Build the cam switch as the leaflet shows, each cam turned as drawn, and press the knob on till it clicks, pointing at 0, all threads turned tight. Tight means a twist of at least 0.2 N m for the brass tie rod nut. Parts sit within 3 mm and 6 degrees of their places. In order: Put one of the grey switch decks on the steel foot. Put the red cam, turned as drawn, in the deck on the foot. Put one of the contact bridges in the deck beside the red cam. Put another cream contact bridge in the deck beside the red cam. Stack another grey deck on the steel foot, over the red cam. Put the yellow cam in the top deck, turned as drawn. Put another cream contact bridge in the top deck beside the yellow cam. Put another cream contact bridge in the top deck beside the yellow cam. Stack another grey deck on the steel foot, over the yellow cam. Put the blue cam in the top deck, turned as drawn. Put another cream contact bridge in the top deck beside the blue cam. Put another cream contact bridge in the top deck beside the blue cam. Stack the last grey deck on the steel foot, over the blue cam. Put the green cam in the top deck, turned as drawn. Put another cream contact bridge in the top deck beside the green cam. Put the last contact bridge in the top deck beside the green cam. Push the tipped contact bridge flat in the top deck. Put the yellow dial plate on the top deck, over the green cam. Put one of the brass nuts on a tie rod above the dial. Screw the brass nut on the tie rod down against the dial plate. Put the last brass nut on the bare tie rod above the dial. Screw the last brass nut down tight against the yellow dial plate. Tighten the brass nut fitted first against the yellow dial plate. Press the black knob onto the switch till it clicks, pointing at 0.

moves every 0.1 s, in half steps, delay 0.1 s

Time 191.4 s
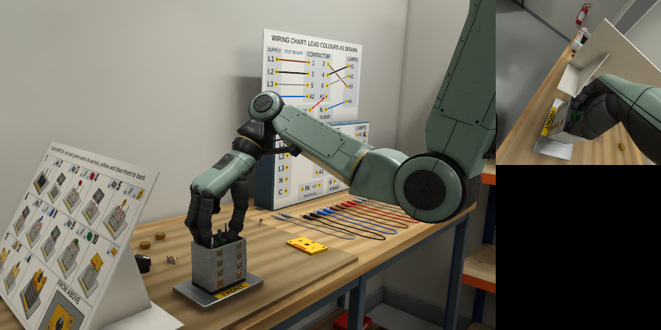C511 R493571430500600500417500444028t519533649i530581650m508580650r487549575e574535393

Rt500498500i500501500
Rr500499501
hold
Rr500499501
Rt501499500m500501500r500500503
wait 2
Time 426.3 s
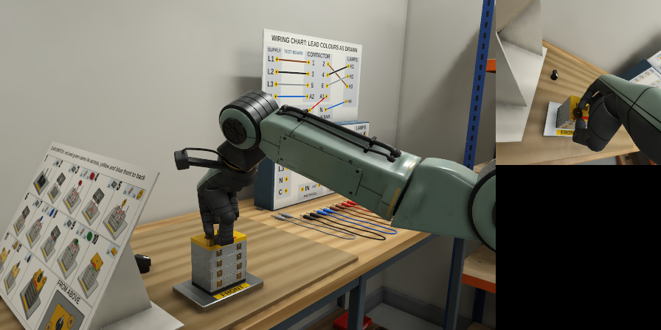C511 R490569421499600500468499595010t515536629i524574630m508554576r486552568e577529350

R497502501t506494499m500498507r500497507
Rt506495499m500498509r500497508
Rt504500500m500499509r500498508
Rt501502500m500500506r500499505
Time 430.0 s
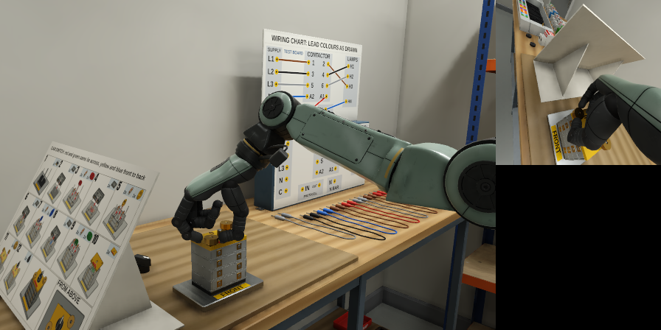C511 R489570421499600500400499502013t522534629i523578631m508552589r487548580e578526364

Rt500498500i500499500
Rt501506497i501492496m500500499r500500499
Rt502516491i503482490m500500496r500500496
Rt503526486i505475484
R500498500i505477486m500500496r500500496
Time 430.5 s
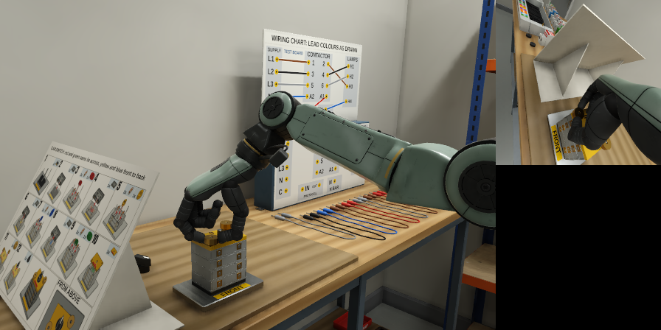C511 R489570421499600500400499502009t523535628i524574630m508552587r487549577e578526364

Rt502527486i505475485m500500496r500500497
Rm500500496r500500497
R500498500500506500500m500500496r500501497
R500500500500514500500
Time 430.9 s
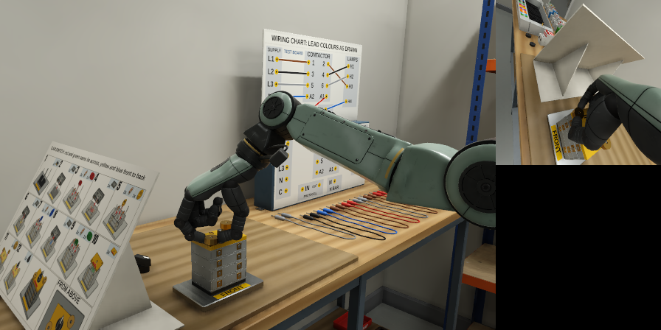C511 R489570421499600500400499503008t523536629i524574631m508552582r487549573e578526364

R500500500500526500500t503526485m500500496r500501497
R500500500500538500500
R502500501500548500500m500501497r500501497
R502500501500558500500
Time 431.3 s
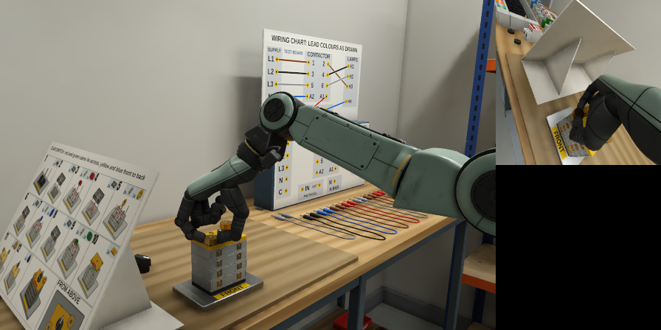C511 R489570421499600500404499527008t519536629i525574631m508552577r487550570e581529358

R501500503500554500500
R501500503501542498500m500501499r500501499
R501500503501526498500
R501500503500512500500
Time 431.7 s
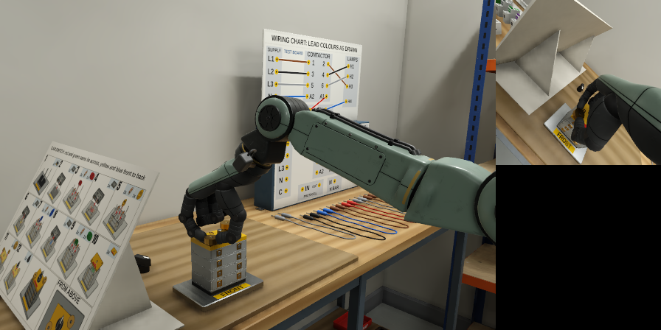C511 R489570420499600500417499556008t517537629i525574631m508553576r487551568e582530354

Rt510526485
hold
Rt509524488i503477486
R501500503499502497500t504511495i501489494
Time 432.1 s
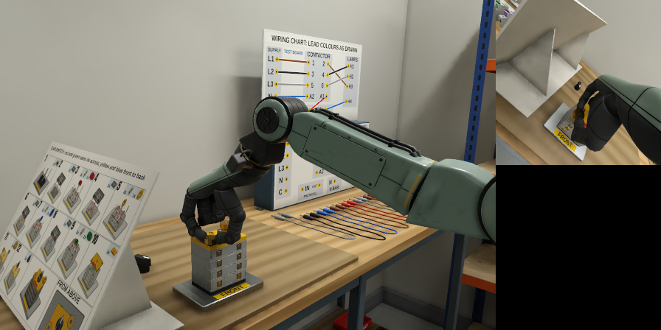C511 R489570420499600501420498560008t518537629i525574631m508554576r486551568e582531353

Rt499500500i500499500
Rt499499500i500501500
Rt500499500
Rt500499500i500501500
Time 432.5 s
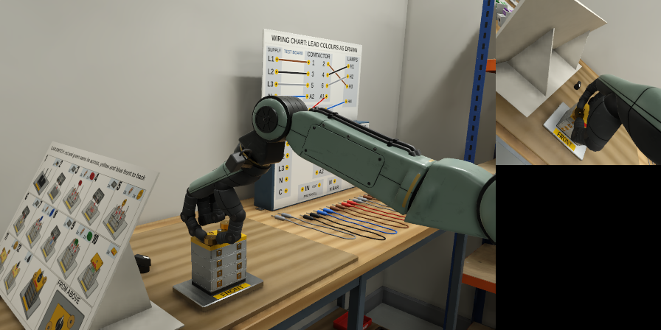C511 R489569421499600501420499561009t517536629i525574632m508554576r486551568e582531353

Rt500498499i500502499
Rt500494500i499507499m500499502r500499502
Rt503494500m500499507r500498506
Rt504497500i498503500r500499506
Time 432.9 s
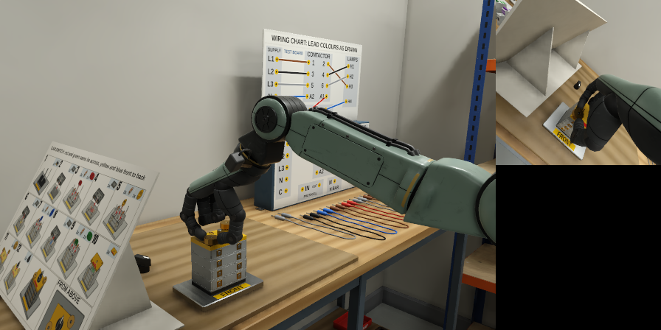C511 R489570421500600501421499561014t517533629i525578631m508554576r487551568e582530353

Rt504501500m500500507r500499507
Rt502503500m500500507r500499506
Rm500500506r500499505
hold
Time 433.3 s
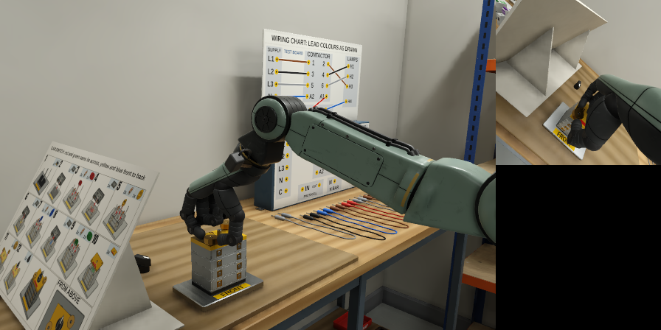C511 R489570421500600500420499561017t522531629i523581631m508553585r487549577e582530353

Rm500500502
Rr500500501
R500488500
R502472501500498500500
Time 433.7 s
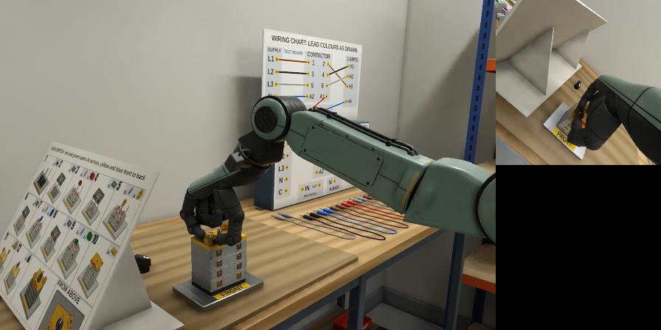C511 R489569421500600500420500561016t522532629i523581631m508553589r487549580e582530353

R503470508500492500500
R504478518500484500500
R506488528500476500500
R508492533500472500500
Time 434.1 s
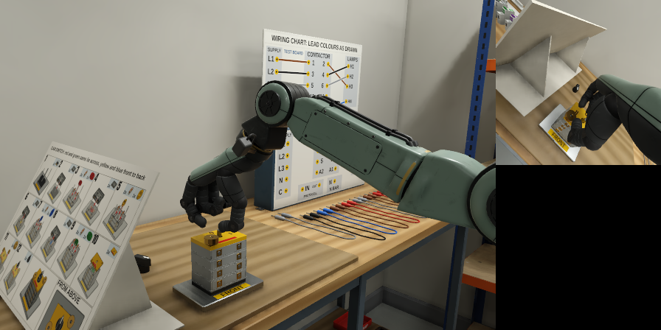C511 R490564423500600501415499553016t522532629i523581631m508553590r487549580e581530355

R510496534500470500500
R509498536498468499500
R509500539498464499500
R511500539500464500500
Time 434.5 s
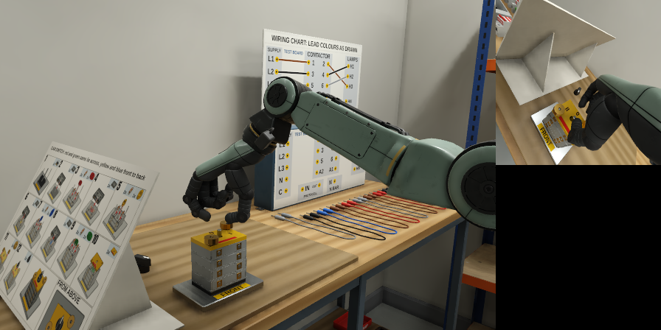C511 R492563431500600500405500532016t522532629i523581631m508553590r487549580e579526363

R509502539499466502500
R509504536499468502500
R509506527500474500500
R506508519500482500500
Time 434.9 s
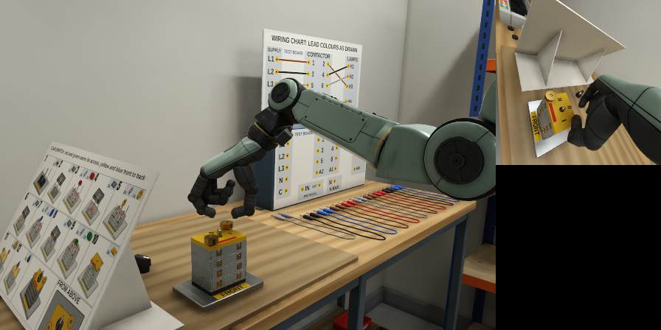C511 R494564439500600500400500507016t522532629i523581631m508553590r487549580e576521374

R503508511
R501504503500498500500
R500500500
hold
hold
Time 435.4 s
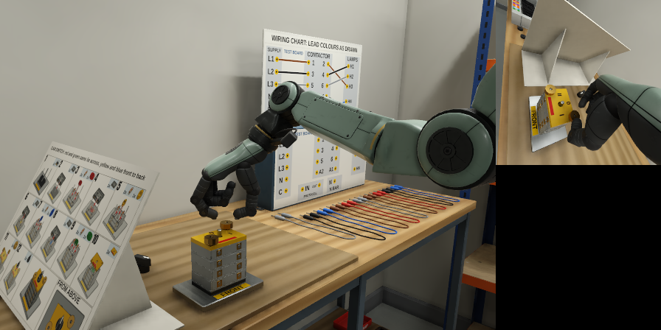C511 R494565441500600500400500500016t522532629i523581631m508553590r487549580e576519377

R500506500
R500512500
R501516498
R500516500
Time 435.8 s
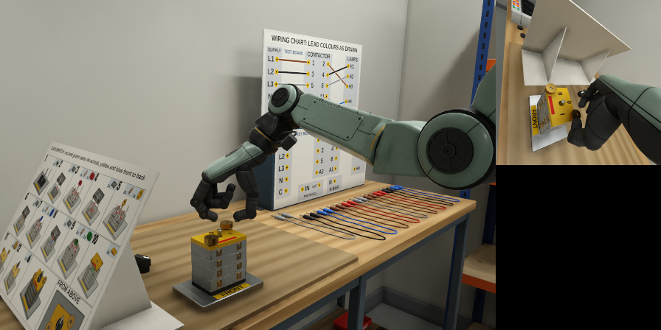C511 R494568441500600500400500500016t522532629i523581631m508553590r487549580e576519377

R500512500
R500508500
hold
R500502500
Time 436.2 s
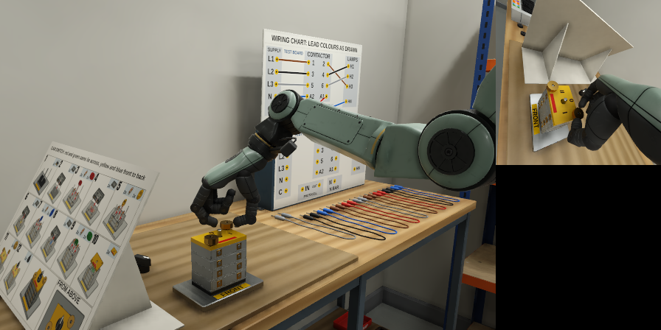C511 R494570441500600500400500501016t522532629i523581631m508553590r487549580e576519377

Ri500499500
Rt500504500i500495500
Rt501507500i501492500
Rt501510500i501495500
Rt501498500i501495500
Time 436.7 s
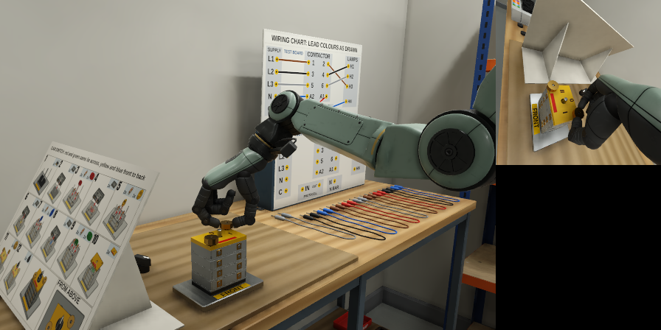C511 R494570441500600500400500501010t522535629i524575631m508553590r487549580e576519377

Rt501504497i501493497m500500499r500500499
Rt502514492i503484491m500500496r500500496
Rt503525487i505477485
Rt503525487i505477485m500500496r500500496
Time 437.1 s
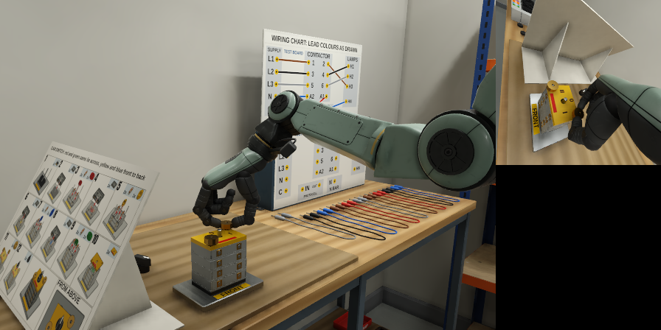C511 R494570441500600500400500501008t523536629i524573631m508553586r487549577e576519377

Rt503527486i505475484m500500496r500500497
Rm500500496r500500497
R500498500500506500500m500500496r500500497
R500500500500516500500m500500496r500501497
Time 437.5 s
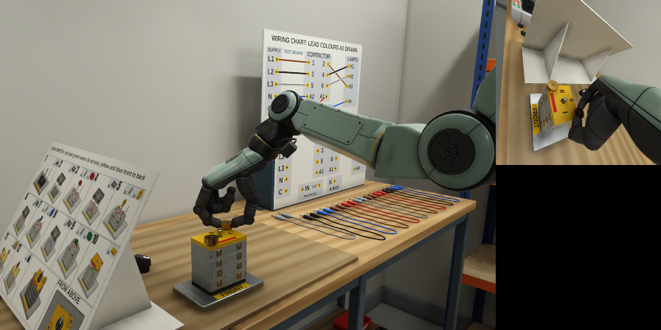C511 R494570441499600500400499501008t522536629i524574631m508553582r487549573e576519377

R500500500501534498500
R502500501501550498500m500500497r500501497
R502500501500560500500
R502500501500564500500i505474483m500501497r500501497
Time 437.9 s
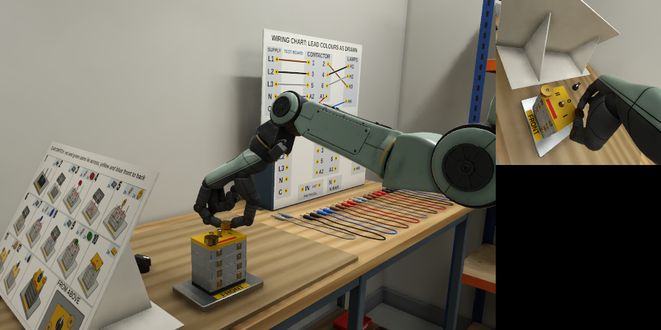C511 R494570441500600500404500529008t520536629i524574631m508553578r487550570e578523372

R502500501501564498500
R502500501501564498500
R503500499500562500500
R500502496500560500500t509527484r500501500
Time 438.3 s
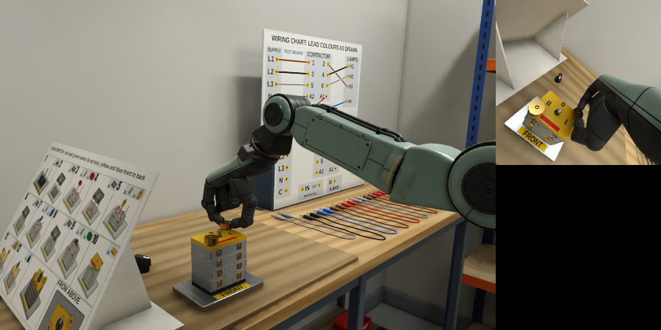C511 R495569442500600500429500570008t518537629i524573631m508554576r487551567e579526363

R498502495501554498500
R496500494501540498500
hold
R496500495500506500500
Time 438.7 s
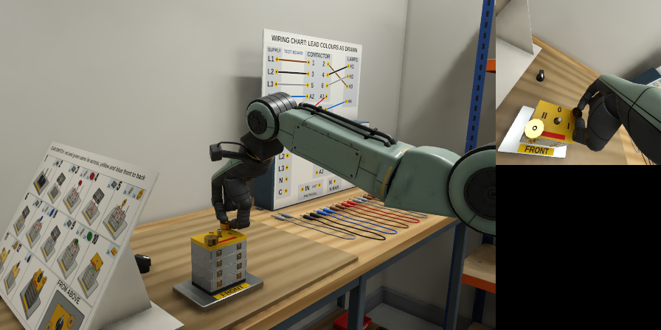C511 R496569442500600500456500590007t515537629i524572631m508554576r487552567e577527360

hold
hold
Rt507516492i502486492
Rt500501499i500498499
Rt500499500i501500500
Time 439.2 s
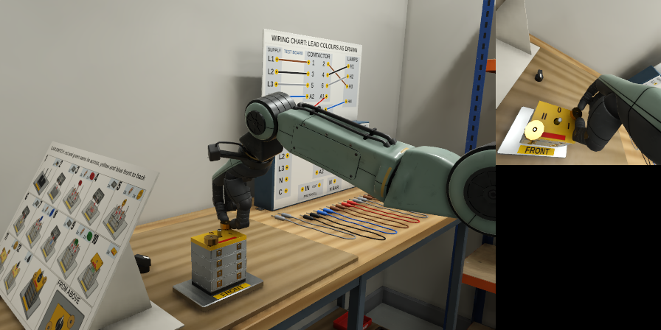C511 R496569442500600500457499590007t515537629i524572631m508554576r487552567e577527360

R494502495i500501500
Rt502498500i500501500
hold
Rt502495500i500504500
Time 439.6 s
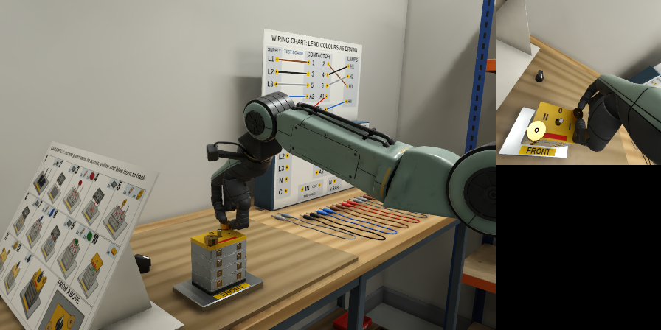C511 R495569441499600501457499590010t515535629i524575631m508554576r487552567e577527359

Rt504492501i499508499m500499506r500498505
Rt506494499m500499507r500499506
Rt505499499i499503499m500500507r500499506
Rt503503499m500500507r500499506
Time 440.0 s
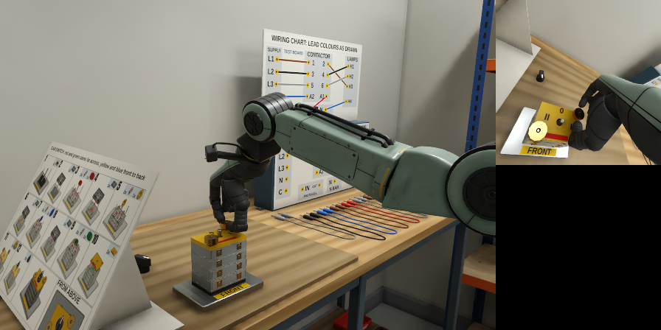C511 R495570441500600500457500590020t520528629i523582630m508553581r487550572e576527360

Ri500499500m500500506r500499505
Rm500499505r500499505
Rm500500503
hold
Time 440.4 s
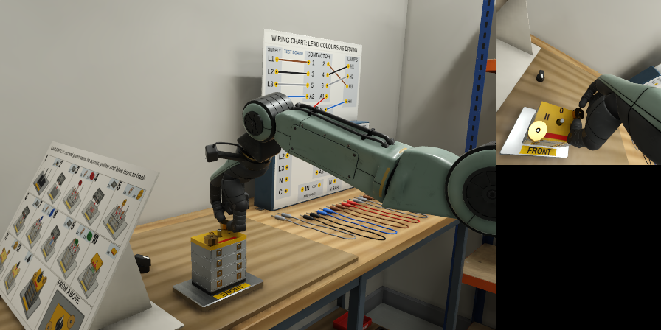C511 R495570441500600500457500590017t522531629i523581630m508552589r487549579e576527360

R500496500
R500490500
R500484500
R500482500
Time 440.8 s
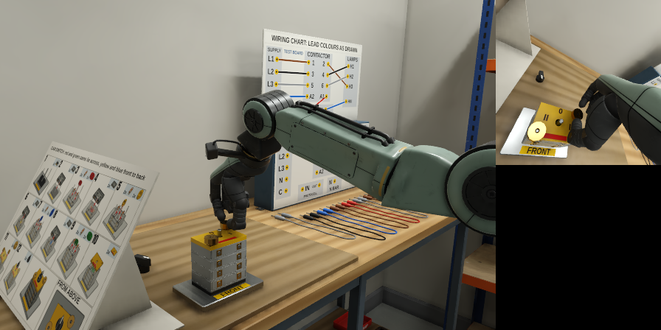C511 R495568441500600500457500590017t522531629i523581630m508553590r487549580e576527360

R500484500
hold
hold
hold
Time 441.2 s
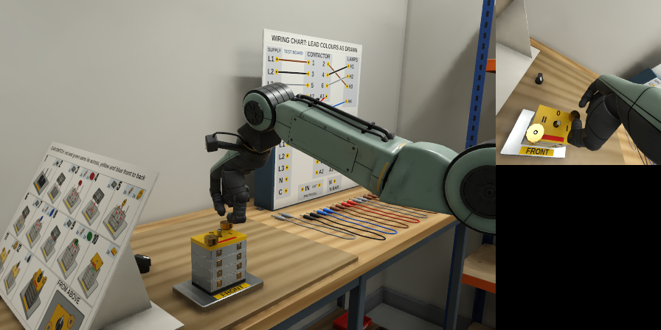C511 R495566441500600500457500590017t522531629i523581630m508553590r487549580e576526360

R500500500500486500500t501501500i500499500
R500500500500470500500t501505499i501496499m500500498r500500498
R500500500500454500500t500502500i500498500m500499500r500499500
R499500502500442500500t500499500i500501500m500500501
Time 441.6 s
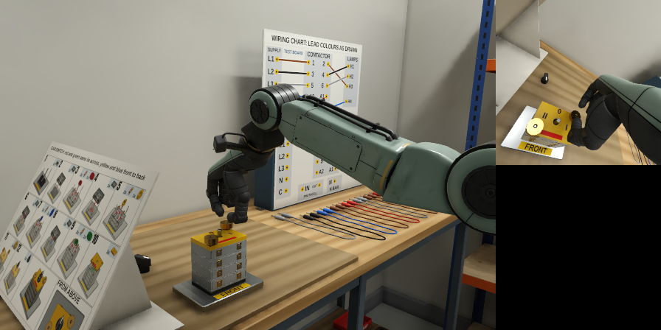C511 R495566441500600500443500582013t522534628i523579630m508553589r487549579e577527361

R499500502500436500500m500500501r500500501
R499500502499436502500
R499498502499436502500
R499498502500434500500
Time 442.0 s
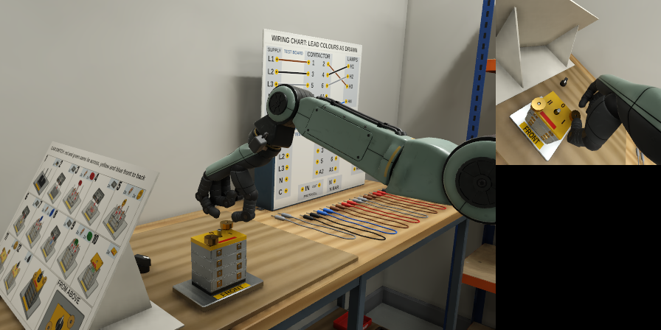C511 R495566441500600501412500547016t522532628i523581630m508552590r487548580e579525366

R498500499498432499500
R497500501497438501500
R499506502497462501500
R500512500
